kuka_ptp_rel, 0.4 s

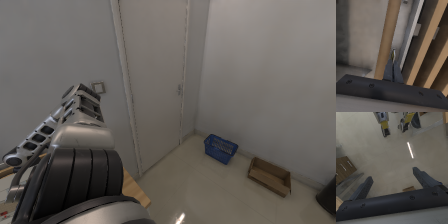R joints 127 37 -90 113 -54 98 -102, 324 -110 404, 0 0 -100, 0 100 0, 110. L joints 149 79 71 88 74 47 28, -168 593 60, -7 -1 -100, -19 98 0, 2. Torso joints 476. Base. Head 55 25. Camera 93 76 562, 52 74 -42, 82 -57 0

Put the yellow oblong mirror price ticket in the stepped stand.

L: PTP_REL {A1 0.36, A2 3.63, A3 -2.63, A4 -2.38, A5 4.69, A6 5.65, A7 -3.80}
L: GRIP(0.0)
